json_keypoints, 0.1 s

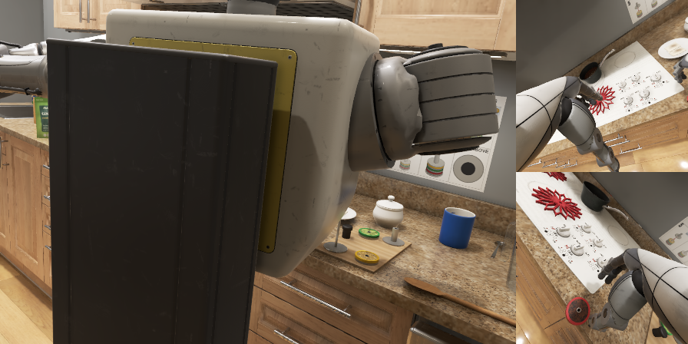R 540 213 90, 0 0 -100, 98 18 0, 67, tips 12 9 134, 26 92 136, 7 92 135, -11 43 71. L 488 466 277, 0 0 -100, -100 0 0, 104, tips 9 10 133, 25 -112 135, 6 -113 135, -11 -113 131. Base. Camera -424 -264 424, 87 43 -25, 46 -88 10
{"right": {"points": [540.1, 213.6, 210.2, 497.5, 205.3, 90.2, 582.7, 220.9, 90.1], "thumb": [11.8, 9.4, 134.0], "index": [26.0, 92.2, 135.6], "middle": [7.3, 92.3, 135.1], "ring": [-10.6, 43.1, 71.3]}, "left": {"points": [488.7, 466.2, 396.7, 426.6, 465.9, 276.8, 550.3, 466.0, 276.6], "thumb": [8.8, 9.9, 133.1], "index": [24.9, -112.5, 134.8], "middle": [6.5, -112.6, 135.3], "ring": [-11.4, -113.3, 131.3]}, "base": [0.0, 0.0, 0.000]}

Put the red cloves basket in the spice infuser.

{"right": {"points": [533.9, 212.9, 194.0, 493.1, 197.8, 74.0, 574.6, 227.5, 73.9], "thumb": [11.4, 9.1, 133.9], "index": [26.0, 92.5, 135.6], "middle": [7.2, 92.6, 135.1], "ring": [-10.6, 43.1, 71.4]}, "left": {"points": [488.7, 466.4, 396.7, 426.6, 466.1, 276.8, 550.3, 466.1, 276.6]}, "base": [0.0, 0.3, 0.000]}
